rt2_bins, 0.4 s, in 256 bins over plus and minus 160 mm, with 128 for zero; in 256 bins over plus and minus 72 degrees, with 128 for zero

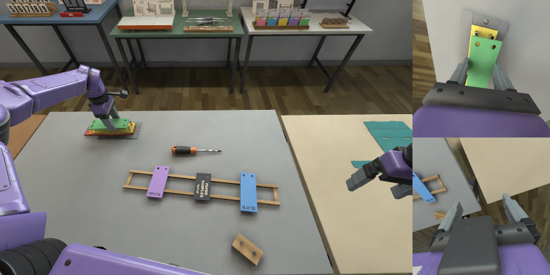R 380 -359 1019, 0 0 -100, 0 -100 0, 94. L 568 499 883, -1 0 -100, -97 -24 1, 54. Base. Camera 125 15 1449, 61 12 -79, 19 -98 0

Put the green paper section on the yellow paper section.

0 128 128 128 128 128 128 0 129 130 128 128 128 127 136 128 128 128
